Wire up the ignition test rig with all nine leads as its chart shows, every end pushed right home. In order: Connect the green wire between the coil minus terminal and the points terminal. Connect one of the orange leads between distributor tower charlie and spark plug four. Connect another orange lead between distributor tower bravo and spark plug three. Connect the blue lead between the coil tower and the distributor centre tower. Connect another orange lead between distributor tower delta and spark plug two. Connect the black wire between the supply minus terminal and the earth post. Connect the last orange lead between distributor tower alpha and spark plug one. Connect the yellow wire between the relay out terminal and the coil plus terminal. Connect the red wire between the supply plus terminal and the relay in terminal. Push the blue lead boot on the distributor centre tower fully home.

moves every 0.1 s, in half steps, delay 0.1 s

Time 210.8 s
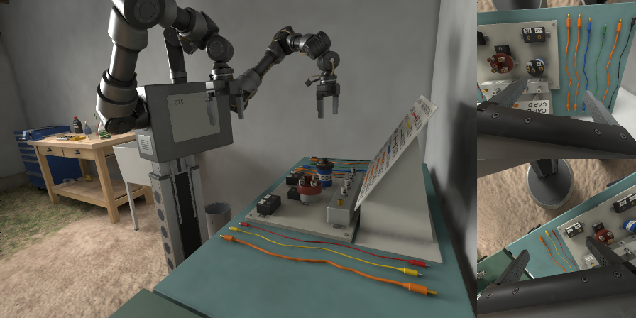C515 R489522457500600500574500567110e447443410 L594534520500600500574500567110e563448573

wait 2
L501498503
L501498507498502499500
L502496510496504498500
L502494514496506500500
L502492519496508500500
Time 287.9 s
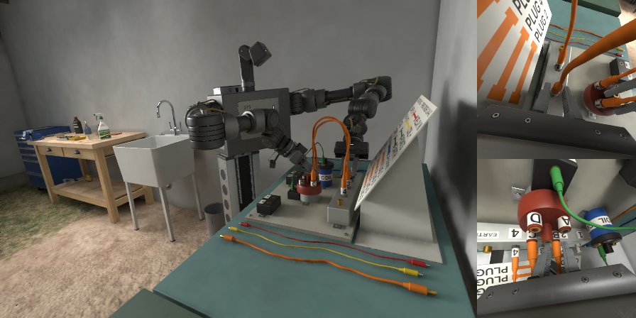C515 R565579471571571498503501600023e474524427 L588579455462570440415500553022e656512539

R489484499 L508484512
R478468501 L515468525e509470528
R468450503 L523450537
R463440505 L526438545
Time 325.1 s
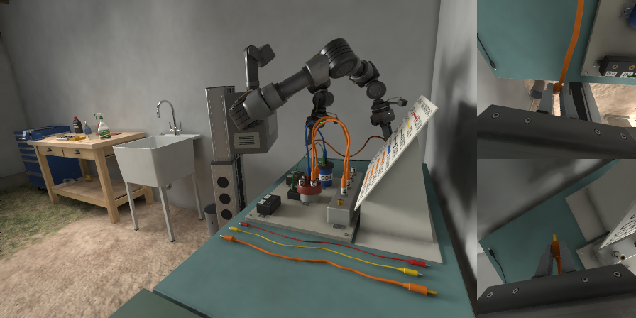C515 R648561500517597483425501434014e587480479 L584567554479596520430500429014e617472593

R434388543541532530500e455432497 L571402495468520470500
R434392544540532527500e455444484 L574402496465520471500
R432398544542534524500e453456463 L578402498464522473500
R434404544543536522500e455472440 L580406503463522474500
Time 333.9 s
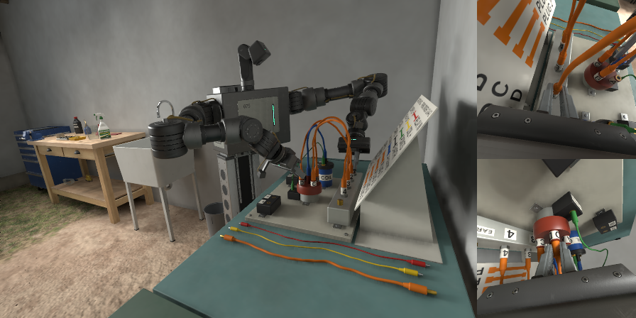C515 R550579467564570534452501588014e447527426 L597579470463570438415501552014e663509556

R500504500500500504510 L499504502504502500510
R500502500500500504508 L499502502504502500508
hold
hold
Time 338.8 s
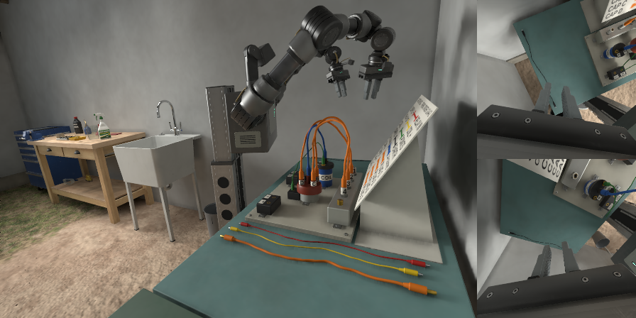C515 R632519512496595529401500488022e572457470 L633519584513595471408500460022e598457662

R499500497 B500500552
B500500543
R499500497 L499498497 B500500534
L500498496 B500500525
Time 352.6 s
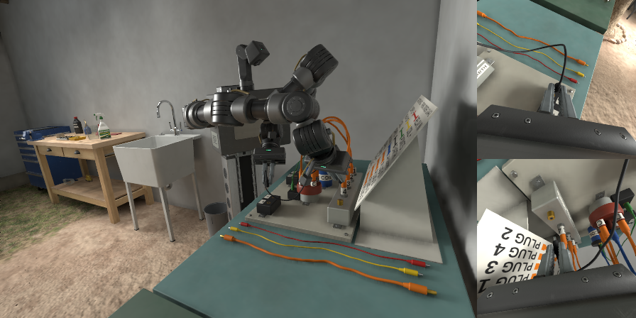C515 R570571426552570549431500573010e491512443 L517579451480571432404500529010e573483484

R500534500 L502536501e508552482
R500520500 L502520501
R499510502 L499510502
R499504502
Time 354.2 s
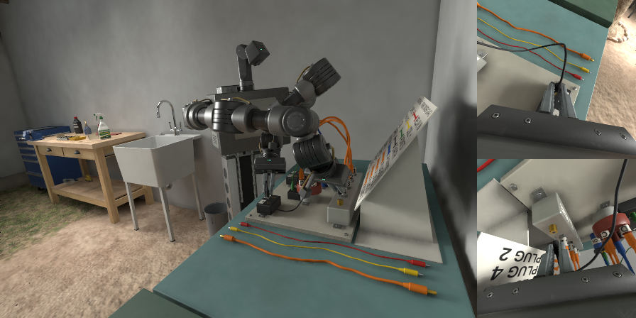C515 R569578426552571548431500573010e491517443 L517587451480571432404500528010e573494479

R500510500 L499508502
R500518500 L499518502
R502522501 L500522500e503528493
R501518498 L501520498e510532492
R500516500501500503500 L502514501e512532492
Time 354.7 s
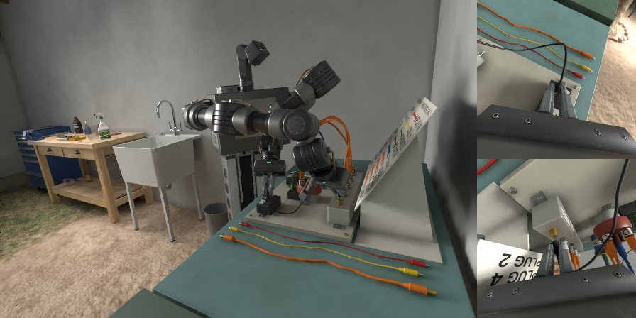C515 R569581426552570548431501573010e492519443 L517589451480571432404500529010e573497479

R500516500 L500512500e511528494
R500514500499500502500 L500510500e506520496
hold
hold
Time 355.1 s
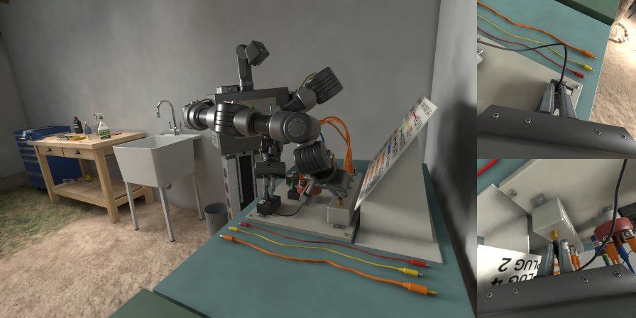C515 R569582426552570549431500573010e493520443 L517591451480570431404500528010e575502477

hold
R500518500 L500512500
R500522500 L500518500
R500526500 L500522500
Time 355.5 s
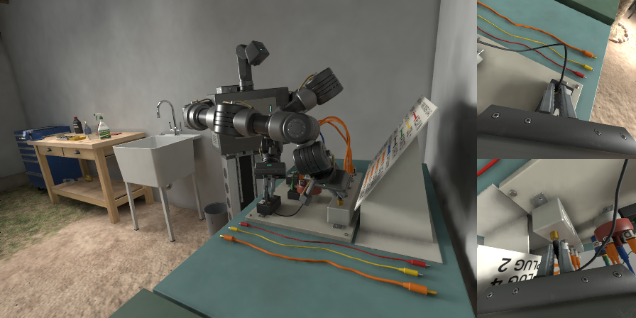C515 R569582426552570549431501573010e492520443 L517591451480570431404500528010e575503477

R500522500 L500522500
R500522500
hold
hold
R500512500 L499508502
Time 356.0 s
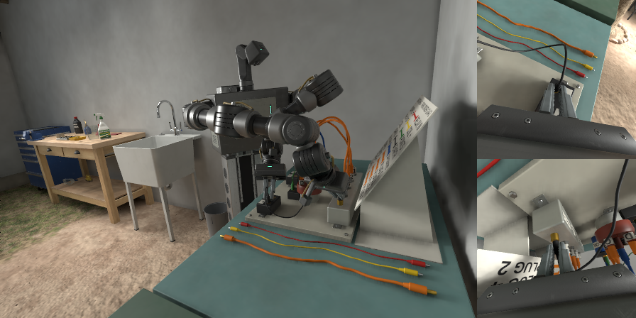C515 R569583426553570549431501573010e493521443 L517592451480569431404500528010e575504477

R500504500500500504510 L499504502505502498510
R498502499500500504508 L499502502504502500508
hold
hold
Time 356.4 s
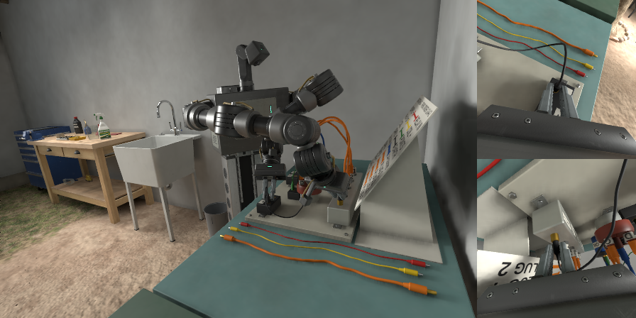C515 R569583426552570549431500573021e493521443 L517593451480570432404500529020e575504477

R500496500 L501496503
R492484494 L502484510
R482468485 L505468518
R475450478 L504448520
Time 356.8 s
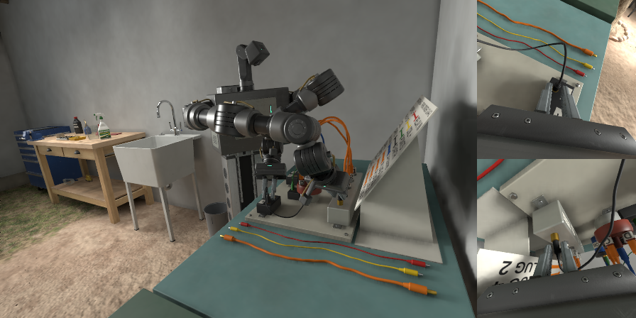C515 R569582426551571549431499573018e493520444 L517591452479571432404500529018e576503477

R472436474 L503432517
R473426477e497452503 L504414511
R480420482 L502402505
R485416489 L504390502
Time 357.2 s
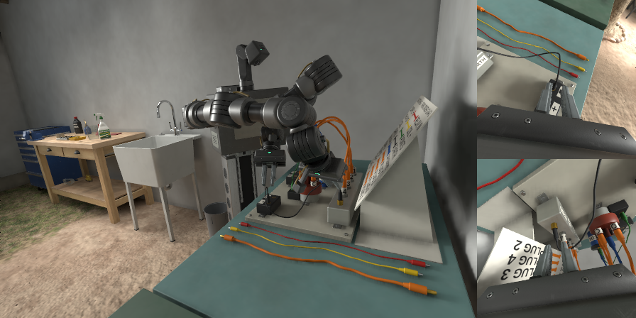C515 R563570421551571549432500573018e491511443 L518578455479571432404500529018e575490481

R490416498 L504384500501498498500e531404547
R486414507497496501500 L513382500503498497500e546408554
R479410512494494504500 L526386501507498499500e561420559
R465408519492492507500 L544392500510496498500
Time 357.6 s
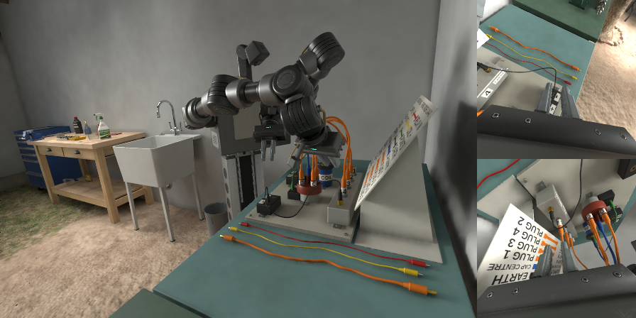C515 R561552420551571548431500572018e489500445 L520554455481571433404501528018e582471491

R455408526491490509500 L560398499512494497500
R442412531488488512500e450408519 L573408498515492496500
R432422537487486514500e439408523 L584422499517492497500
R421438543485484513500e424414522 L597438498520490496500
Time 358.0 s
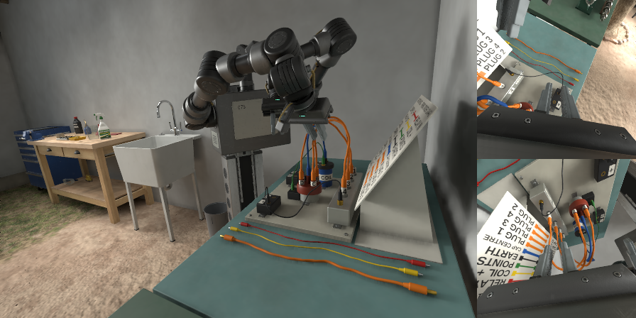C515 R552534424543578546426501568018e482482448 L531533455484577438403500525018e598459503

R413454546485482513500e420424525 L608454499520488496500
R405464549483480514500 L618464497521488497500
R404472551483478514500e419434533 L620474497522488495500e562488557
R412478548483480512500e427442535 L610478500520488496500e544484553
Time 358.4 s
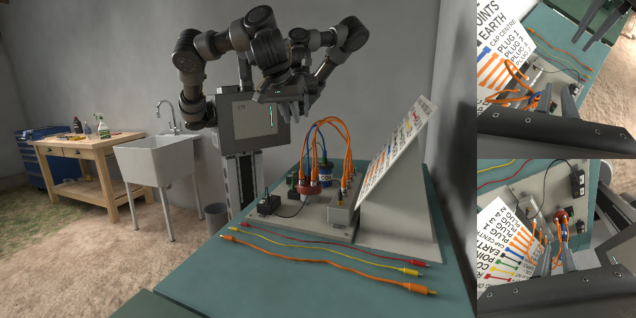C515 R535523433530586541419501558018e465466453 L553523455490585449402499517018e615457514

R424482540486484511500 L592480500517490497500e531488543
R445488530490488508500 L566486499512492497500e517490530
R464492517493490506500 L545492498508494497500e504484526
R483498508 L523498497e497486516
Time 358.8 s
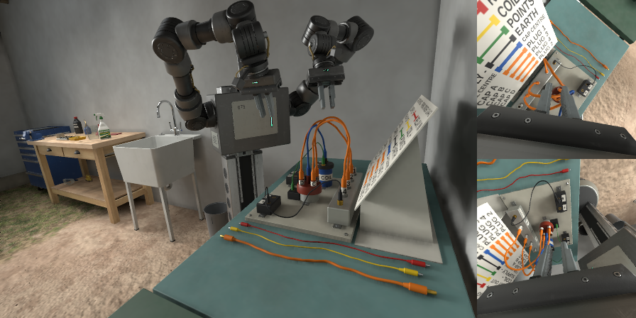C515 R519519441520592534413501549018e452457459 L572519455495591459401499510018e623455523

L509500500
R499500502 L500498500500500500500
hold
L500500500
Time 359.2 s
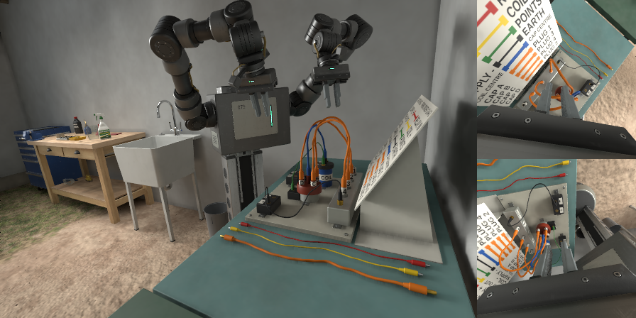C515 R517518442518592534411500546018e451456460 L575518455496592461400500509018e622453526

B500500497
B500500491
B500500481
B500500470
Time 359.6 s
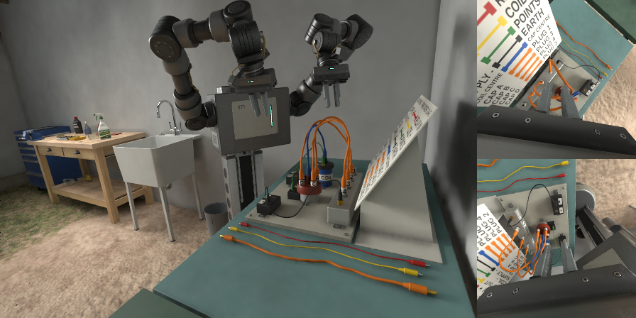C515 R516518442518592534412500547018e450456460 L574518455496592461401500510018e622453524

R496500498 L496500498 B500500460
R494500499 L495500498 B500500452
R496500500 B500500444
B500500437
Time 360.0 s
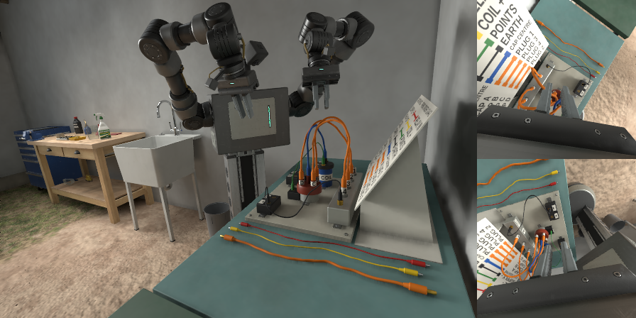C515 R502519442522592531418500557018e439456467 L561518448492592461402500521018e617453512

B500500432
B500500427
B500500422
R497500501500502500500 L497500501 B500500419
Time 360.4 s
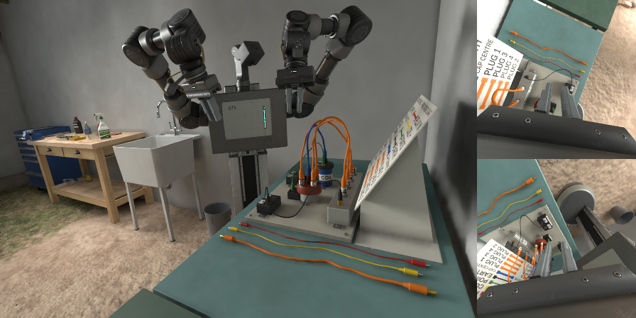C515 R477519445528592526431500572018e420456483 L536518439484592464409500540018e603453491

B500500418
B500500419
B500500420
L502498501 B500500422
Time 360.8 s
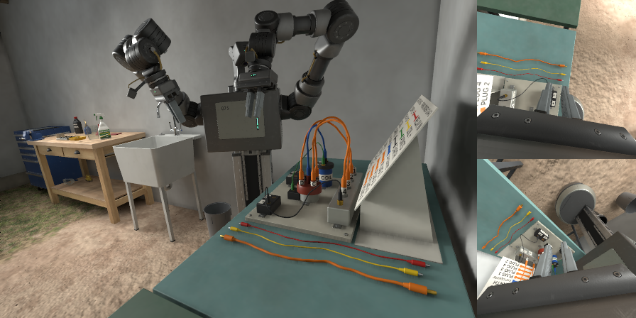C515 R448519456533592519451500587018e402456506 L504518436476592469421500561018e582453470

B500500426
B500500431
L502500501 B500500438
B500500445
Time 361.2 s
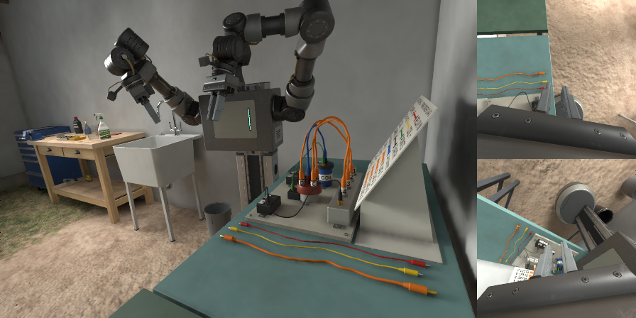C515 R426519471537592511471500596018e391456531 L475518439470592475436500577018e559453455

B500500453
B500500461
R503500499 L503500499 B500500472
B500500481
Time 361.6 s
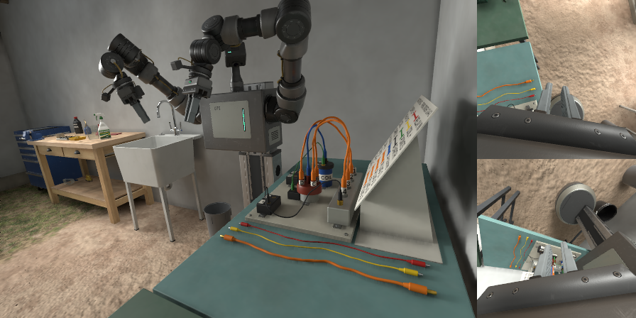C515 R413519484538592505486500599018e387456548 L458518445466592479448500586018e542453449

R503500497 B500500491
R503498497502498501500 L503500497
hold
L503500499
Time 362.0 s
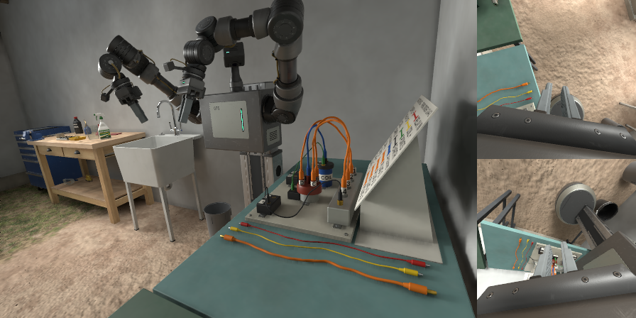C515 R410519487538592505489500599018e388456551 L453518447466592481451500587018e538453447

hold
hold
hold
hold
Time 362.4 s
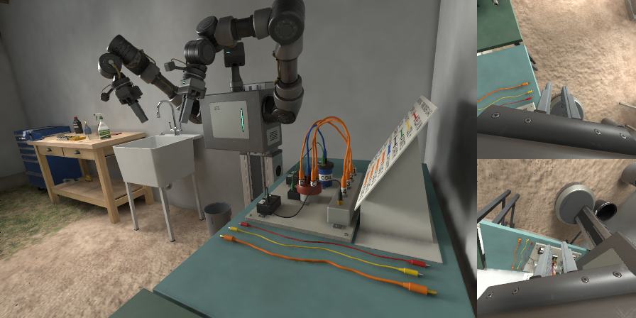C515 R410518487538592505488499599018e388455551 L454518447465592481451500587018e539453447

hold
B501500500
B506500500
B514500500
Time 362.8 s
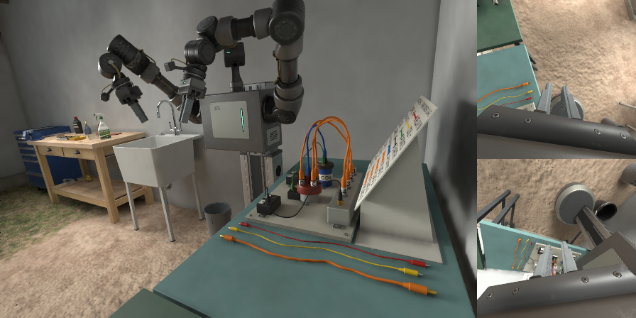C515 R410518487538593505488499599018e388455551 L454518447465592481451500587018e539453447

B523500500
B532500500
B540500501
B546500501
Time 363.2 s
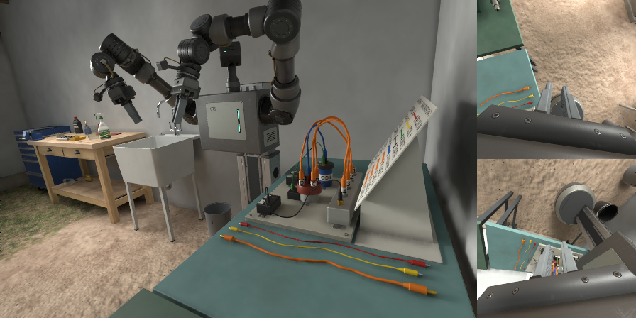C515 R405518480537593505488500599018e382455543 L449518440465592480451500587018e533453440

B552500501
B558500501
B564500501
B567500501
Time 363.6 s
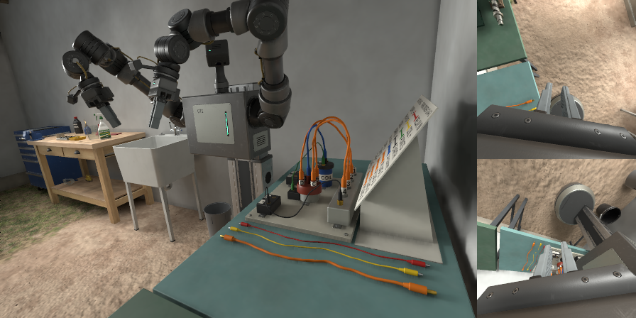C515 R392518462538593505488500599018e369455526 L436518422465592480451500587018e520453422

B569500501
B570500501
B572500501
B571500501
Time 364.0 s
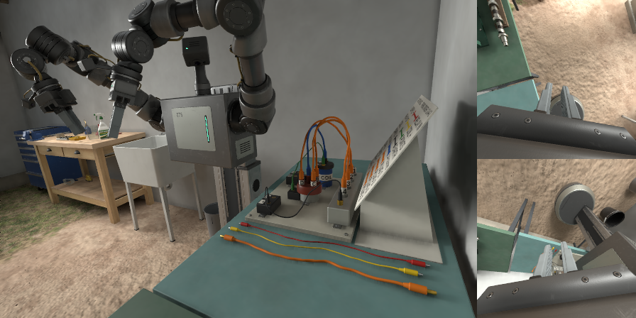C515 R375518438538592505488499599018e352455501 L418518397466592481451500587018e503453399

B570500501
B566500501
B563500501
B557500501
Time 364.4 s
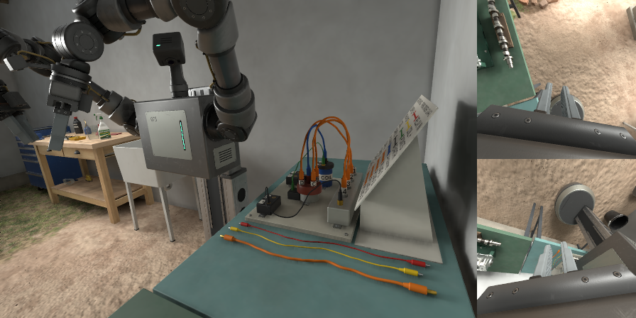C515 R357519413538592506487499599018e334455477 L401519373466592481451500587018e486453375

B552500501
B546500501
B539500501
B531500500
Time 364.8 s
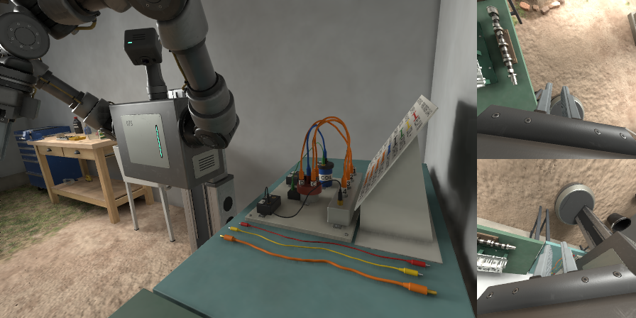C515 R344519394538592506487499599018e321455458 L388518354466592480450500587018e473453356

B522500500
B515500500
hold
hold
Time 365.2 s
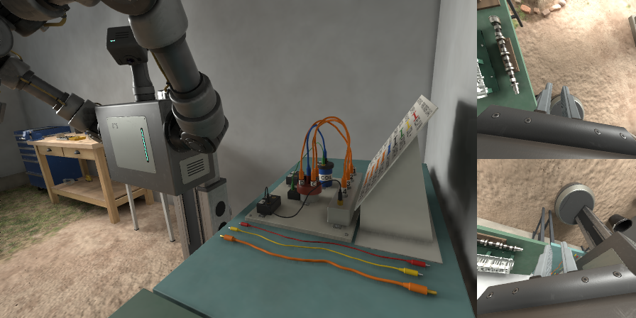C515 R338519386538592506487499599018e315455450 L382519346466592481450500587018e467453348

hold
hold
hold
hold
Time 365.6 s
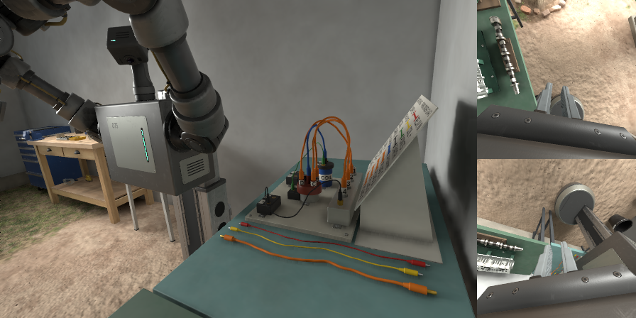C515 R338518386538593506487499599018e315455449 L382518346466592480450500587018e467453348

B500500502
B500500507
B500500514
B500500522
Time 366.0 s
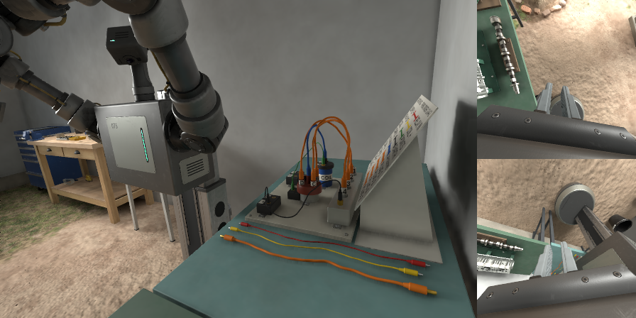C515 R338518385538592506486499599018e315455449 L382518346466592480450500586018e467453348

B500500529
R503500497 L503500499 B500500536
B500500543
B500500550
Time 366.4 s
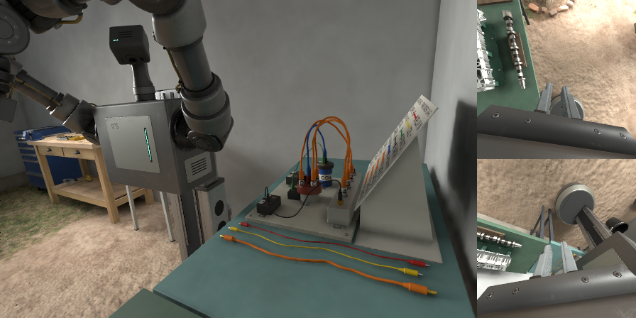C515 R345518378537592509478499598018e317455439 L392518342468592477443500582018e477453351

L503500499 B500500554
L503500499 B500500560
B500500565
B500500570
